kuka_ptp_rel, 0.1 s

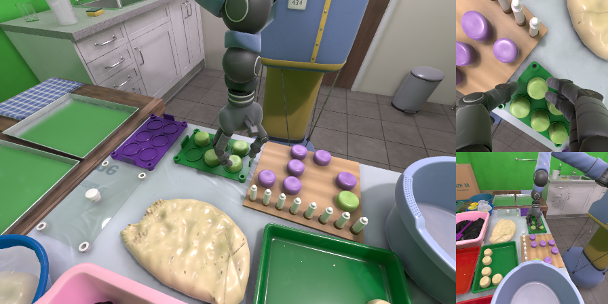R joints 115 30 -124 113 -62 10 -132, 711 -133 72, 4 2 -100, 52 -86 1, 53, tips 0 -39 177, 15 37 178, -15 37 178. Torso joints 564. Camera 1119 -44 520, -66 -20 -72, -27 96 -2

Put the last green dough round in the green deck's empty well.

PTP_REL {A1 -0.64, A2 -1.81, A3 0.97, A4 -0.66, A5 0.06, A6 -0.63, A7 1.89}
GRIP(53.5)
